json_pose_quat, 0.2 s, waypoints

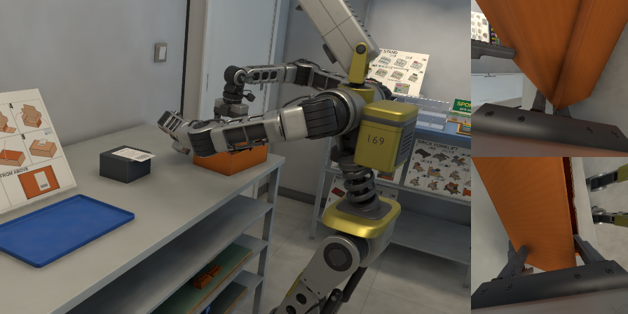R 461 -3 118, 5 0 -100, -100 1 -5, 88. L 567 8 49, -1 -82 -58, 1 58 -82, 13. Base. Camera -392 1252 540, 52 -80 -31, -82 -57 10
{"right": {"position": [0.461, -0.003, 0.118], "rotation": [0.016, -0.703, 0.711, -0.019], "gripper": 0.088}, "left": {"position": [0.567, 0.008, 0.049], "rotation": [0.003, -0.008, -0.888, 0.460], "gripper": 0.013}, "base": [0.000, 0.000, 0.000]}

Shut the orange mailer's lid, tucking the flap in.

{"right": {"position": [0.461, -0.003, 0.110], "rotation": [0.003, -0.703, 0.711, -0.006]}, "left": {"position": [0.565, 0.007, 0.047], "rotation": [0.004, -0.009, -0.887, 0.461]}}
